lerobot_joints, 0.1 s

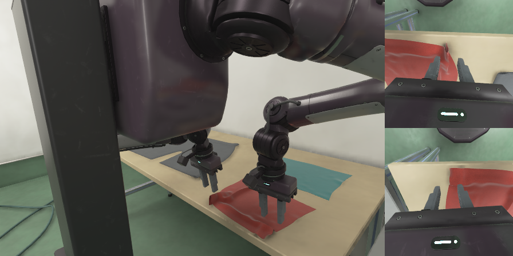R joints 67 38 -105 119 -71 -36 164, 308 -114 69, 9 0 -100, -8 100 -1, 36. L joints -25 18 -20 126 -30 -86 54, 303 121 69, 19 0 -98, 5 100 1, 36. Torso joints 829. Base. Camera -191 -405 455, 61 75 -24, 77 -64 -5
{"right_j1.pos": 66.8, "right_j2.pos": 38.0, "right_j3.pos": -105.2, "right_j4.pos": 119.3, "right_j5.pos": -71.0, "right_j6.pos": -35.7, "right_j7.pos": 163.9, "right_grip.pos": 33, "left_j1.pos": -25.0, "left_j2.pos": 18.4, "left_j3.pos": -20.4, "left_j4.pos": 126.0, "left_j5.pos": -30.1, "left_j6.pos": -85.6, "left_j7.pos": 54.1, "left_grip.pos": 33, "t1.pos": 829.3, "forward.pos": 0.0, "left.pos": 0.0, "turn_left.pos": 0.0}

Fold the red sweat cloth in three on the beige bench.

{"right_j1.pos": 67.2, "right_j2.pos": 37.9, "right_j3.pos": -105.6, "right_j4.pos": 119.4, "right_j5.pos": -70.5, "right_j6.pos": -35.0, "right_j7.pos": 158.1, "right_grip.pos": 30, "left_j1.pos": -25.2, "left_j2.pos": 15.0, "left_j3.pos": -17.9, "left_j4.pos": 125.2, "left_j5.pos": -32.9, "left_j6.pos": -86.7, "left_j7.pos": 48.3, "left_grip.pos": 30, "t1.pos": 829.3, "forward.pos": 0.0, "left.pos": -0.1, "turn_left.pos": 0.0}
